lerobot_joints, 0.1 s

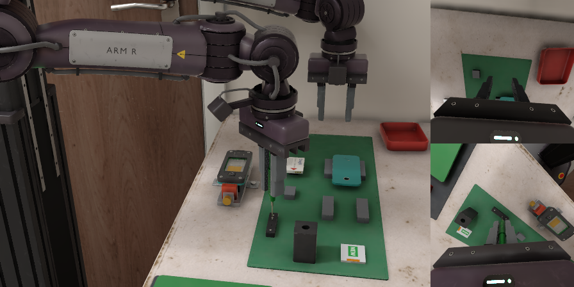R joints -8 2 -24 94 17 -85 -37, 381 -100 72, 0 0 -100, -70 72 0, 13. L joints 8 6 0 76 -46 -81 -45, 470 215 65, 0 0 -100, 100 1 0, 42. Torso joints 890. Base. Camera 464 -847 496, -20 88 -42, 98 21 -4
{"right_j1.pos": -7.9, "right_j2.pos": 2.2, "right_j3.pos": -24.4, "right_j4.pos": 93.9, "right_j5.pos": 17.2, "right_j6.pos": -85.4, "right_j7.pos": -36.9, "right_grip.pos": 12, "left_j1.pos": 8.4, "left_j2.pos": 6.3, "left_j3.pos": -0.3, "left_j4.pos": 75.5, "left_j5.pos": -45.8, "left_j6.pos": -81.3, "left_j7.pos": -44.8, "left_grip.pos": 38, "t1.pos": 890.0, "forward.pos": 0.0, "left.pos": 0.0, "turn_left.pos": 0.0}

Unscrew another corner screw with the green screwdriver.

{"right_j1.pos": -7.8, "right_j2.pos": 2.3, "right_j3.pos": -24.8, "right_j4.pos": 93.6, "right_j5.pos": 18.5, "right_j6.pos": -85.3, "right_j7.pos": -35.2, "right_grip.pos": 0, "left_j1.pos": 8.4, "left_j2.pos": 6.3, "left_j3.pos": -0.3, "left_j4.pos": 75.5, "left_j5.pos": -45.8, "left_j6.pos": -81.3, "left_j7.pos": -44.8, "left_grip.pos": 38, "t1.pos": 890.0, "forward.pos": 0.0, "left.pos": 0.0, "turn_left.pos": 0.0}
